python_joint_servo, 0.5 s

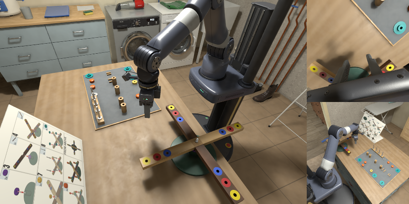R joints -26 46 64 1 70 52, 551 246 155, -1 1 -100, -44 -90 0, 45. Torso joints 533. Base. Camera 705 700 636, -27 -69 -67, -94 34 2
arm.servo_j([-0.460, 0.808, 1.112, 0.009, 1.224, 0.914])
arm.gripper.move(0.045)
torso.move(0.533)
base.move(0.000, 0.000, 0.000)

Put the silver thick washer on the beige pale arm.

arm.servo_j([-0.336, 0.850, 1.048, 0.002, 1.244, 0.979])
